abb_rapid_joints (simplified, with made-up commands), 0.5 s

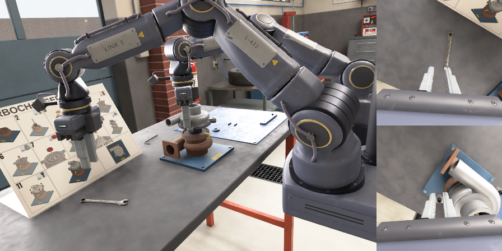R joints -25 66 43 62 129 -85 29, 460 164 137, 0 0 -100, 63 -78 0, 14. L joints -6 45 -63 65 26 75 -21, 509 481 138, 0 -1 -100, 43 -90 1, 22. Torso joints 516. Base. Camera -55 775 394, 61 -73 -32, -78 -61 -10
T_ROB_R: MoveAbsJ [-25.3,65.9,42.7,61.5,129.5,-85.2,28.5], v10, fine, tool0;
T_ROB_R: g_MoveTo 13.7;
T_ROB_L: MoveAbsJ [-5.5,45.2,-62.7,65.4,25.8,75.0,-21.0], v10, fine, tool0;
T_ROB_L: g_MoveTo 21.9;
Set_torso [516.3];
Set_base [0.0,0.0,0.0];

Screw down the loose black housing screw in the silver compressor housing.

T_ROB_R: MoveAbsJ [-22.0,68.6,52.0,63.2,122.0,-88.5,-31.1], v80, fine, tool0;
Set_base [0.0,-0.1,0.0];
